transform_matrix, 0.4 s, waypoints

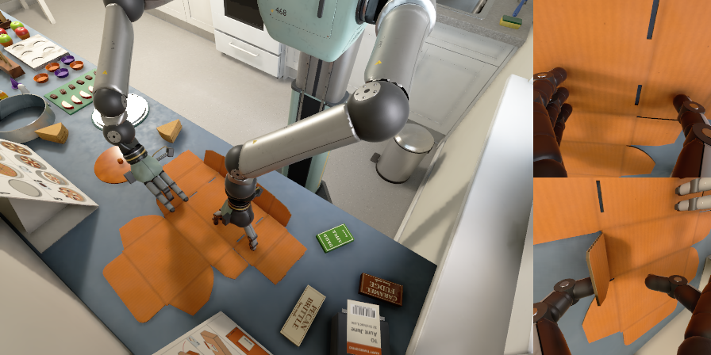R 617 -112 918, 6 54 -84, 9 84 54, 47, tips 0 -34 130, 23 101 131, 0 31 130, -23 101 131. L 560 112 880, 11 -3 -99, 12 99 -2, 119, tips 0 69 145, 23 -67 147, 0 -68 147, -23 -67 147. Base. Camera 818 382 1672, -48 -32 -81, -59 81 3
right matrix: -0.994 0.092 0.061 0.617 0.110 0.837 0.536 -0.112 -0.002 0.540 -0.842 0.918; gripper: 0.047; thumb: 0.000 -0.034 0.130; index: 0.023 0.101 0.131; middle: 0.000 0.031 0.130; ring: -0.023 0.101 0.131
left matrix: -0.986 0.121 0.111 0.560 0.118 0.992 -0.033 0.112 -0.114 -0.019 -0.993 0.880; gripper: 0.119; thumb: 0.000 0.069 0.145; index: 0.023 -0.067 0.147; middle: 0.000 -0.068 0.147; ring: -0.023 -0.067 0.147
base: 0.000 0.000 0.000

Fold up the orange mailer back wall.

right matrix: -0.994 0.096 0.055 0.619 0.111 0.857 0.504 -0.076 0.001 0.507 -0.862 0.921; gripper: 0.045; thumb: 0.000 -0.032 0.129; index: 0.023 0.103 0.129; ring: -0.023 0.104 0.128
left matrix: -0.985 0.114 0.127 0.557 0.115 0.993 0.003 0.114 -0.126 0.017 -0.992 0.865; gripper: 0.116; thumb: 0.000 0.066 0.146; index: 0.023 -0.061 0.149; middle: 0.000 -0.067 0.146
